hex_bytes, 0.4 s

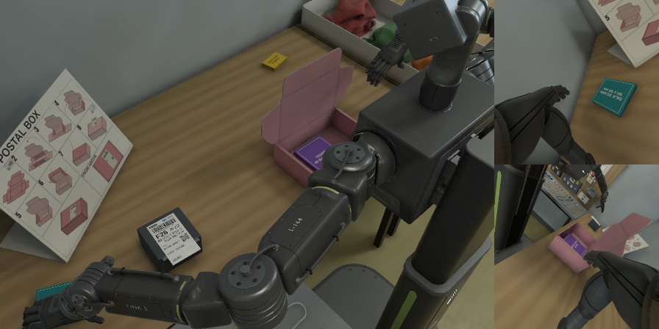R 439 933 1206, -3 100 -2, -75 -4 -67, 81, tips 13 -30 91, 17 109 91, 3 109 92, -11 110 89, -26 104 71. L -357 954 434, -1 100 1, 100 1 -8, 81, tips 13 31 89, 18 -110 90, 4 -110 91, -10 -111 87, -26 -104 71. Base. Camera 1076, 1 74 67, 100 -1 0

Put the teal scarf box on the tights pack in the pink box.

7F97FD802800800800000800800800800800800800800800800800800800800800B015669018267DE487000800800800800800800800800800800800800800800800800800800
